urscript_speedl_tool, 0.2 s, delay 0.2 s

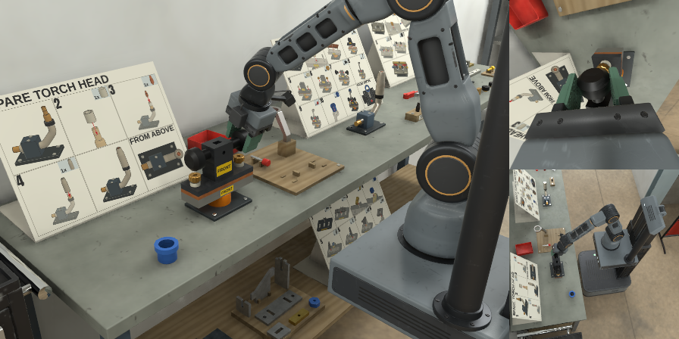R -26 475 1106, -26 93 26, 68 37 -64, 46. Base. Camera 616, 0 45 89, 100 -1 0

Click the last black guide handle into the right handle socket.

speedl(in_tool([-0.013, 0.000, 0.000, 0.00, 0.00, 0.00]), a=5)
rq_move(157)
set_base([0.000, 0.000, 0.00])
